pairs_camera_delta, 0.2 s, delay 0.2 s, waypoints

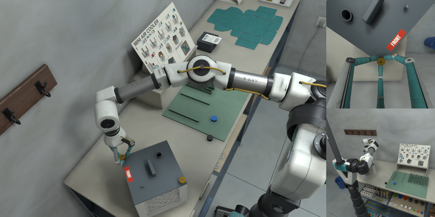R -171 207 1130, 7 63 78, -88 41 -25, 20, tips 0 -15 199, 15 9 199, -15 8 199. Base. Camera 1217, -7 -63 -78

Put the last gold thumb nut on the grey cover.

position x=-1 y=-2 z=-1 rotation rx=-2.2 ry=-19.8 rz=-24.3 grip=+3 thumb thumb_x=+0 thumb_y=-2 thumb_z=+0 index index_x=+1 index_y=+0 index_z=+0 middle middle_x=-1 middle_y=+1 middle_z=+0 | base forward=+0 left=+0 turn_left=+0.0
